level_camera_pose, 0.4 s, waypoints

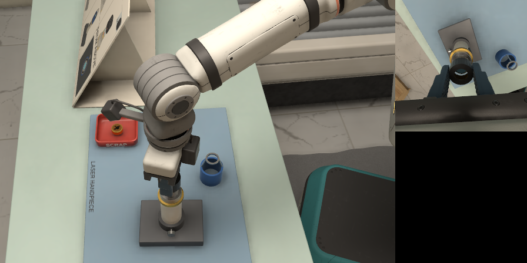R -27 701 437, 0 100 0, 23 0 97, 35. Camera 880, 2 79 61, 100 -3 0
R493675359500600500523500597035

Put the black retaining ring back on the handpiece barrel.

R493680359500600500523500597000
